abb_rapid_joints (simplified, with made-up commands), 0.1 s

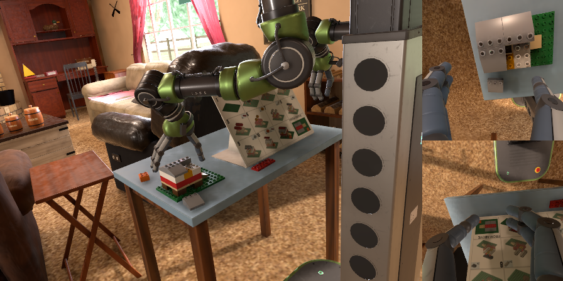R joints -5 -38 132 -40 -96 -89, 222 -279 197, 0 0 -100, 0 100 0, 42, tips 0 -30 145, 12 30 146, -12 29 147. L joints 29 -16 106 31 -107 46, 343 299 118, 19 6 -98, -26 -96 -11, 126, tips 0 75 146, 12 -73 147, -12 -73 147. Torso joints 751. Base. Camera -386 738 462, 74 -58 -33, -64 -75 -13
T_ROB_R: MoveAbsJ [-4.9,-38.0,132.0,-40.2,-96.5,-88.9], v10, fine, tool0;
T_ROB_R: g_MoveTo 42.4;
T_ROB_R: Set_thumb [0.0,-30.0,145.1];
T_ROB_R: Set_index [11.5,29.6,146.4];
T_ROB_R: Set_middle [-11.5,29.4,146.9];
T_ROB_L: MoveAbsJ [29.1,-16.4,106.4,30.7,-107.0,46.5], v10, fine, tool0;
T_ROB_L: g_MoveTo 126.1;
T_ROB_L: Set_thumb [0.0,74.6,145.8];
T_ROB_L: Set_index [11.5,-72.9,146.7];
T_ROB_L: Set_middle [-11.5,-73.4,147.0];
Set_torso [750.8];
Set_base [0.0,0.0,0.0];

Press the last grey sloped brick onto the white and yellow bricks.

T_ROB_R: g_MoveTo 42.6;
T_ROB_R: Set_thumb [0.0,-29.8,145.0];
T_ROB_R: Set_index [11.5,29.1,147.1];
T_ROB_R: Set_middle [-11.5,29.3,147.0];
T_ROB_L: MoveAbsJ [30.8,-17.8,105.7,27.5,-106.2,33.2], v150, fine, tool0;
T_ROB_L: g_MoveTo 124.5;
T_ROB_L: Set_thumb [0.0,69.1,145.8];
T_ROB_L: Set_index [11.5,-67.5,146.8];
T_ROB_L: Set_middle [-11.5,-67.8,147.1];
Set_base [0.2,0.0,0.0];
